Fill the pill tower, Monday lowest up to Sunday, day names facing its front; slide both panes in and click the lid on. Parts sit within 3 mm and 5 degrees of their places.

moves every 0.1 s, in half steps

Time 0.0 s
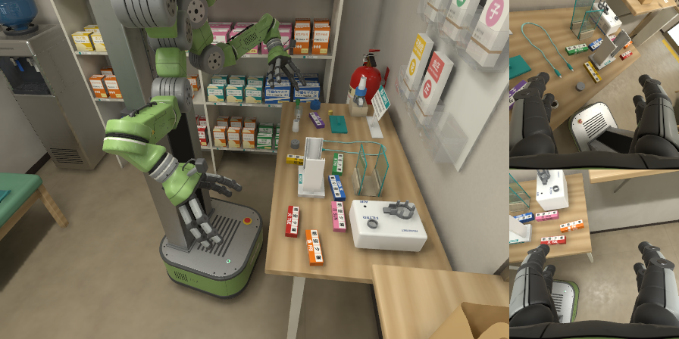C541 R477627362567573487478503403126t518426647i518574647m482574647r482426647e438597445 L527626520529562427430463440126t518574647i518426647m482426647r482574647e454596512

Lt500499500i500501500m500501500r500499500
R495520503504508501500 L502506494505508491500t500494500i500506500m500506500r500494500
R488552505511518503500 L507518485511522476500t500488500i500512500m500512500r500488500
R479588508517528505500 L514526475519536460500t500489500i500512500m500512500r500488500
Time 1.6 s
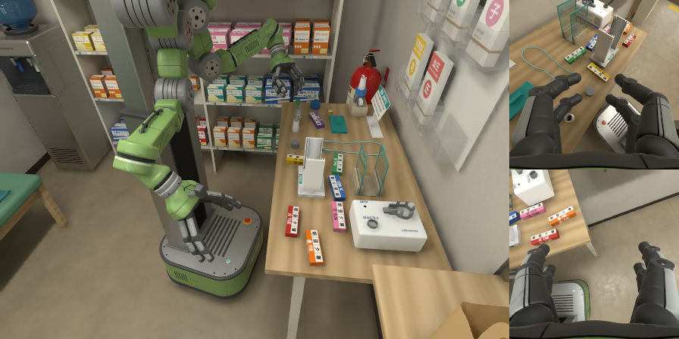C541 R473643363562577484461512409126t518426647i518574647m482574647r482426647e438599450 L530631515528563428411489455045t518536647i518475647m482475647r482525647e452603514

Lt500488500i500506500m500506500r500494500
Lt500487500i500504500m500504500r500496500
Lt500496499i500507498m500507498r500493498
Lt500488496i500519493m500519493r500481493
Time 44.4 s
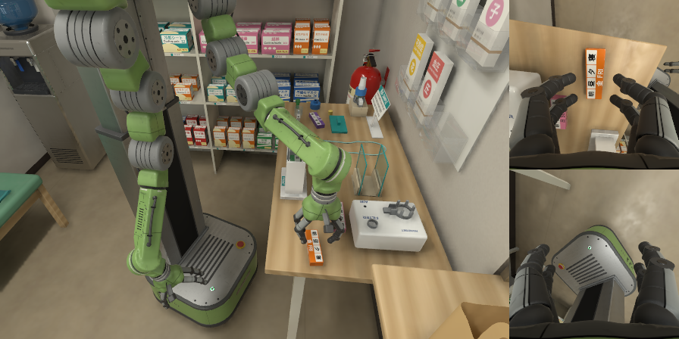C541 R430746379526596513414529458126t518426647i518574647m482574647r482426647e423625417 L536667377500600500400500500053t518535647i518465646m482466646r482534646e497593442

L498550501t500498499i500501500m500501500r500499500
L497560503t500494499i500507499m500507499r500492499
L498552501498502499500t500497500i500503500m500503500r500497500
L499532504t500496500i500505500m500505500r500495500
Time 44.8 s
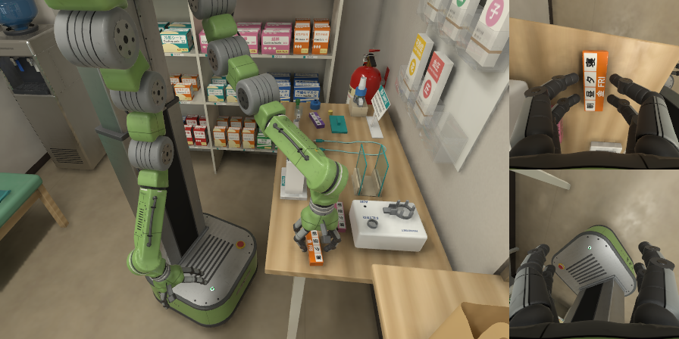C541 R430746379526596513414529458126t518426647i518574647m482574647r482426647e423625417 L536678377500600500400500501042t518529646i518471646m482471646r482529646e497595441

L499514502t500496500i500504500m500504500r500495500
L499502502t500495500i500505500m500505500r500495500
Li500505500m500505500r500495500
Lt500496500i500505500m500505500r500495500
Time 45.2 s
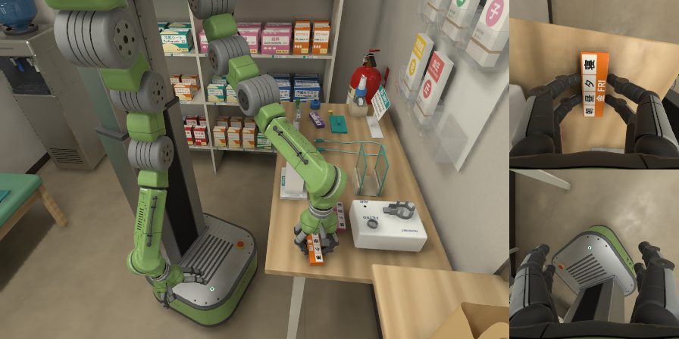C541 R430746379526596513414529458126t518426647i518574647m482574647r482426647e423625417 L536680377500600500400500501034t518524647i518475647m482475647r482524647e498596441

Lt500497499i500504499m500504499r500495499
Lt500491497i500513496m500513496r500486495
Lt500485495i500521492m500522492r500478492
Lt500484494i500523491m500523491r500477491
L499496504
Li500522492
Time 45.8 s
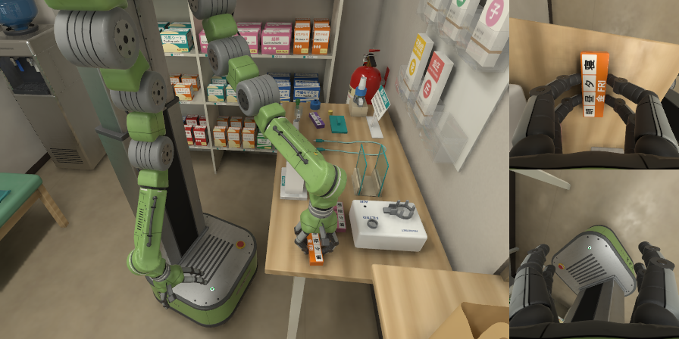C541 R430746379526596513414529458126t518426647i518574647m482574647r482426647e423625417 L536680377500600499400500501030t518523646i518476646m482476646r482523646e497596441

hold
hold
L499474502
L499448502
L500424500
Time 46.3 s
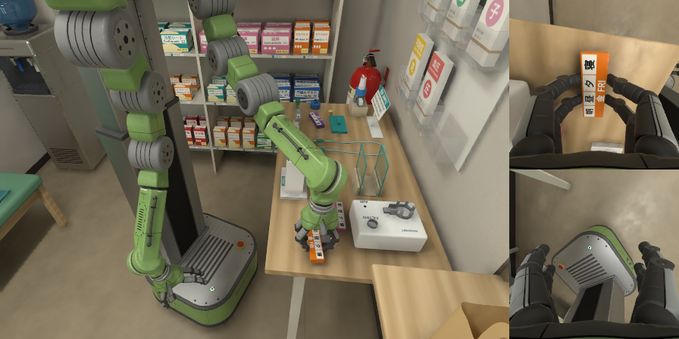C541 R430746379526596513414529458126t518426647i518574647m482574647r482426647e423625417 L536675377500600499400500501030t518523646i518476646m482476646r482523646e497595442

L499418504
L499426502
L499446502
L499472502
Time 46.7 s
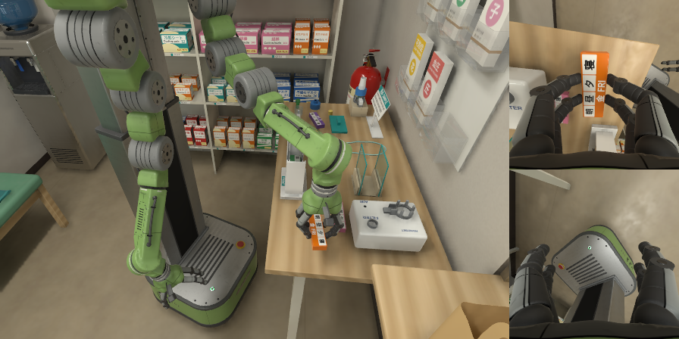C541 R430746379526596513414529458126t518426647i518574647m482574647r482426647e423625417 L536662377500600499400500501030t518523646i518476646m482476646r482523646e496591443

L499490502
hold
hold
L499496502
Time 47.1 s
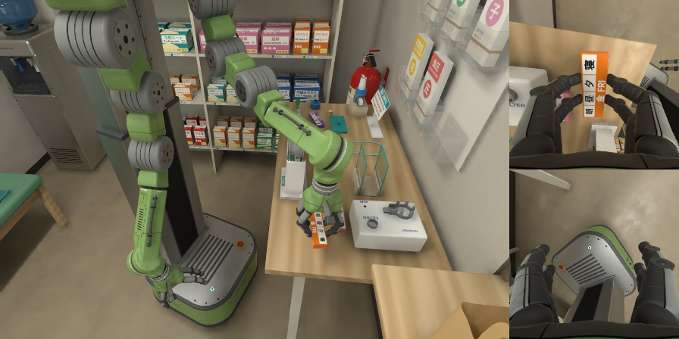C541 R430746379526596513414529458126t518426647i518574647m482574647r482426647e423625417 L536660377500600500400500501030t518523646i518476646m482476646r482523646e496591443

R499490502e500492500 L499488502e501496498
R499474502e500476500 L499474502e501482498
R500458500e499462502 L499458502e501464498
R499446502e502454507 L499446504e501454498
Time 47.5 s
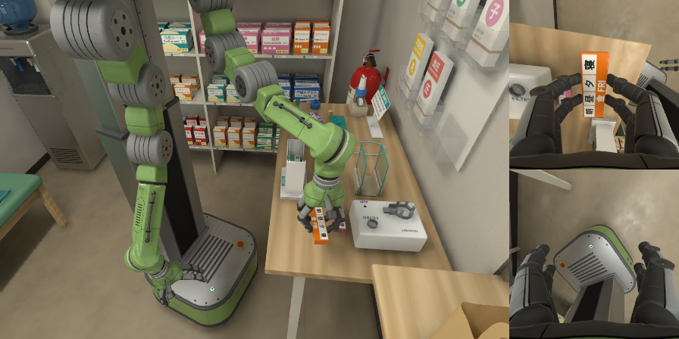C541 R430742379526596513414529458126t518426647i518574647m482574647r482426647e423620417 L536655377500600500400500501030t518523646i518476646m482476646r482523646e496587443

R499446502e502452507 L499444504e501452498
R499450502e499454502 L499448504e501452498
R499456502e499456498 L499454502e501454498
R500456500e499456498 L499456502e501456498
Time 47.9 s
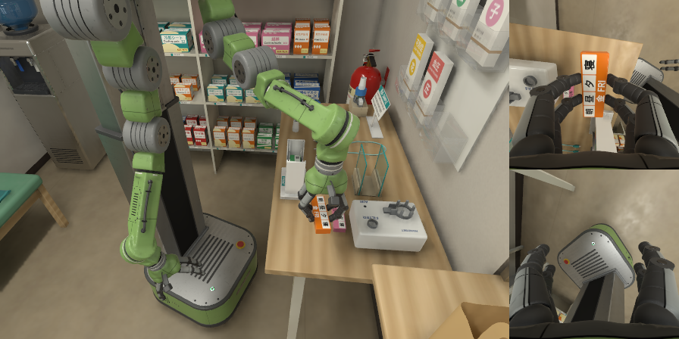C541 R430730379526596513414529458126t518426647i518574647m482574647r482426647e424611418 L536644377500600500400500501030t518523646i518476646m482476646r482523646e496578443

R500456500e499456498 L499458502e501456498
R499462502e498458491 L498464501e501458498
R499478502e497470489 L497476503e501470498
hold
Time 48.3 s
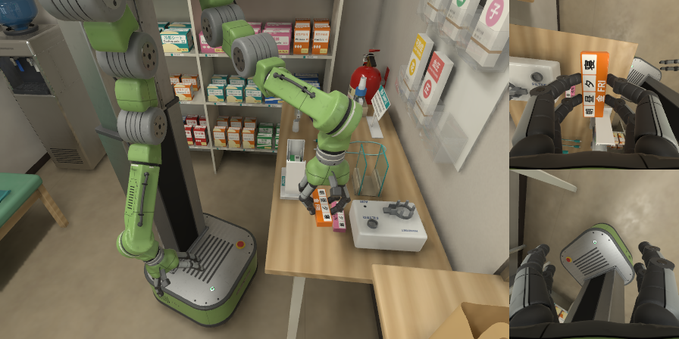C541 R431724379526596513414529459126t518426647i518574647m482574647r482426647e423602417 L536638377500600500400500501030t518523646i518476646m482476646r482523646e496569443

hold
hold
L499498502
hold
L497492518
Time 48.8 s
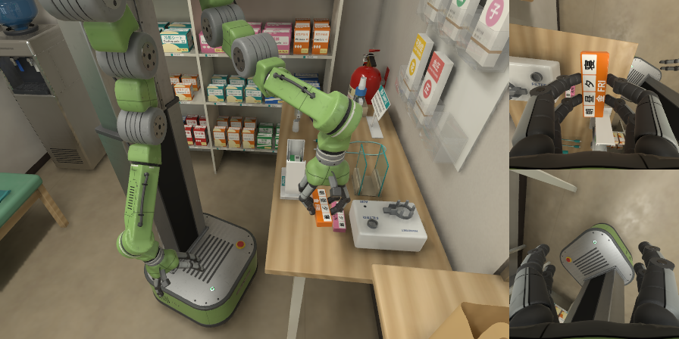C541 R431724379526596513414529458126t518426647i518574647m482574647r482426647e423602417 L536638377500600500400500501030t518523646i518476646m482476646r482523646e496570443

L495484543500502500500
L491484577
R497498503 L487488611500504500500
L483494633502506501500
